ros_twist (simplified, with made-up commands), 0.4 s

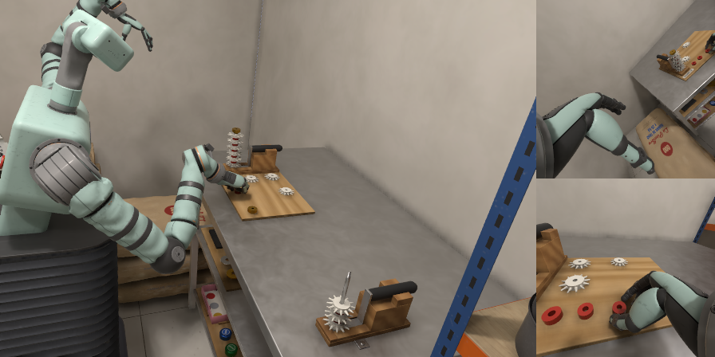R 588 -11 22, 35 51 -78, 82 -57 0, 16, tips 13 20 104, 13 59 105, 6 37 63. L 330 454 374, 0 0 -100, -100 0 0, 81, tips 13 10 103, 18 -89 104, 3 -89 105. Base. Camera 175 -1086 619, 39 82 -43, 92 -38 11

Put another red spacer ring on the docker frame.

right_twist: {linear: {x: -0.001, y: 0.001, z: -0.002}, angular: {x: 0.00, y: 0.00, z: 0.00}}
right_gripper: {position: 0.009}
right_thumb: {thumb_x: 0.001, thumb_y: 0.013, thumb_z: 0.000}
right_index: {index_x: 0.001, index_y: -0.012, index_z: 0.000}
right_middle: {middle_x: 0.000, middle_y: 0.000, middle_z: 0.000}
left_twist: {linear: {x: 0.000, y: 0.000, z: 0.000}, angular: {x: 0.00, y: 0.00, z: 0.00}}
left_gripper: {position: 0.081}
left_thumb: {thumb_x: 0.000, thumb_y: 0.000, thumb_z: 0.000}
left_index: {index_x: 0.000, index_y: 0.000, index_z: 0.000}
left_middle: {middle_x: 0.000, middle_y: 0.000, middle_z: 0.000}
cmd_vel: {linear: {x: 0.000, y: 0.000}, angular: {z: 0.000}}
